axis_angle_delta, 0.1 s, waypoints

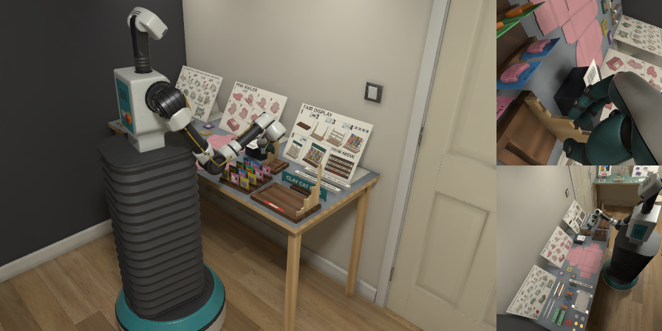R 546 -96 911, 55 17 -82, -30 96 0, 22, tips 14 29 124, 24 65 125, 6 65 125, -10 41 66, -21 39 59. Base. Camera -558 -1553 1798, 49 73 -47, 83 -56 0

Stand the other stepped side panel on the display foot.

position: 1.2 3.4 -0.9; rotation: 0.45 0.16 -0.88 0.8; thumb: 0.0 0.0 0.0; ring: 0.0 0.0 -0.1; little: 0.0 0.0 0.0
base: 0.1 0.0 0.0
